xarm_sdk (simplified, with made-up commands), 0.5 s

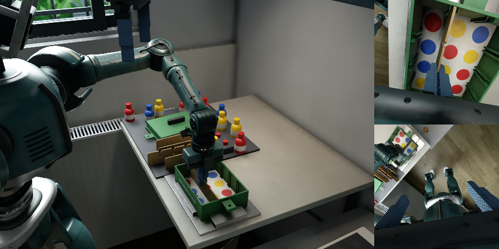R 351 -25 1410, 0 0 -100, 0 -100 0, 110. L 459 193 925, 0 0 -100, 85 52 0, 2. Base. Camera 529 -637 1597, -12 86 -49, 99 13 -1
right.set_servo_cartesian([351.4, -25.1, 1410.0, -180.0, 0.0, 0.0])
right.set_gripper_position(850)
left.set_servo_cartesian([458.8, 193.3, 925.4, -179.9, -0.1, 121.4])
left.set_gripper_position(16)
base.move(0.0, 0.0, 0.0)

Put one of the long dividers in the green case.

right.set_servo_cartesian([351.3, -25.2, 1409.9, -180.0, 0.0, 0.0])
left.set_servo_cartesian([458.8, 193.3, 913.8, -180.0, 0.0, 121.5])
left.set_gripper_position(0)
base.move(-0.2, -0.1, 0.0)
